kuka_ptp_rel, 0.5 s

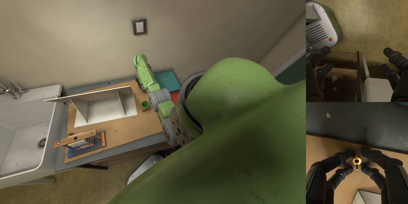R joints 22 16 48 32 140 119 -50, 564 -390 28, 0 0 -100, -98 20 0, 15, tips 18 -15 147, 18 16 147, -18 16 147, -18 -16 147. L joints 74 -59 79 86 129 136 -59, 149 437 53, 0 -1 -100, 40 92 -1, 99, tips 18 57 147, 18 -57 147, -18 -57 147, -18 58 147. Torso joints 700. Base. Camera 83 -49 733, 39 -37 -84, -68 -73 0

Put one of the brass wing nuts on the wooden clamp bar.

R: PTP_REL {A1 0.08, A2 0.10, A3 -0.25, A4 -0.01, A5 0.16, A6 -0.23, A7 0.06}
R: GRIP(0.0)
R: SET_thumb({thumb_x 0.0, thumb_y 6.1, thumb_z 0.0})
R: SET_index({index_x 0.0, index_y -6.6, index_z 0.1})
R: SET_middle({middle_x 0.0, middle_y -5.4, middle_z 0.1})
R: SET_ring({ring_x 0.0, ring_y 6.5, ring_z 0.2})
L: PTP_REL {A1 -10.66, A2 19.07, A3 9.01, A4 -23.16, A5 -10.42, A6 21.01, A7 14.62}
L: GRIP(65.1)
L: SET_thumb({thumb_x 0.0, thumb_y -10.3, thumb_z 0.0})
L: SET_index({index_x 0.0, index_y 17.0, index_z -0.1})
L: SET_middle({middle_x 0.0, middle_y 17.6, middle_z -0.1})
L: SET_ring({ring_x 0.0, ring_y -18.4, ring_z 0.0})
